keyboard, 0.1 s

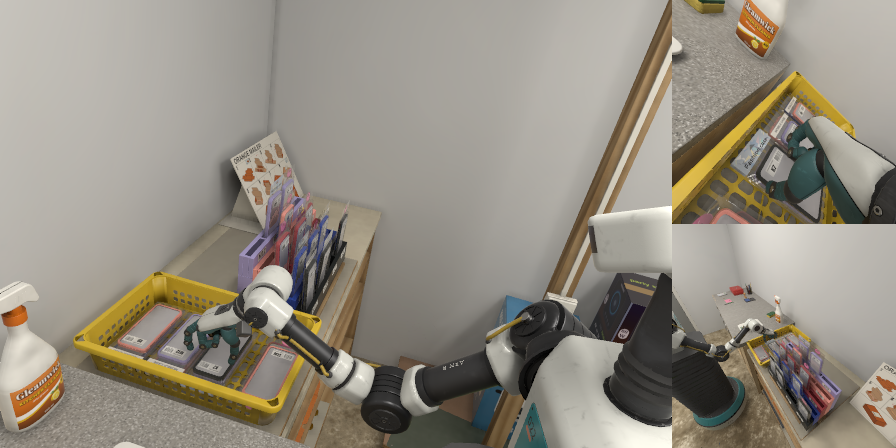R -165 717 731, -2 100 1, -99 -2 16, 50, tips 15 9 125, 21 42 63, 4 106 125, -10 38 59, -21 38 54. Base. Camera 1650, 6 45 89, 99 -13 0

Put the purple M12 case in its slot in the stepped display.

> f9 x1
